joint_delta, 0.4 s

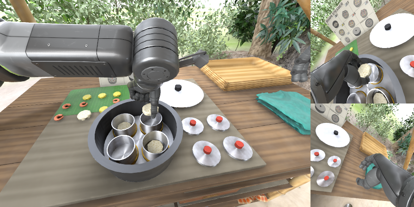R joints 130 65 -69 106 -90 104 -140, 455 -326 242, -1 0 -100, 100 0 -1, 33, tips 15 23 124, 23 71 125, 7 71 125, -10 40 66, -21 39 59. L joints 134 20 -95 107 85 -99 106, 484 43 128, 0 0 -100, -92 -39 0, 30, tips 15 -14 125, 15 -74 125, 6 -44 71, -9 -41 63, -21 -39 57. Torso joints 154. Base. Camera 191 4 381, 77 6 -63, 6 -100 -1

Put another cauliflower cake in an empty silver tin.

R500500500500500500500501t500499500i500500500m500500500r500500500l499500500 L471503483528469515531497t500498500i500502500m500500500r500500500l500500500 B500500500
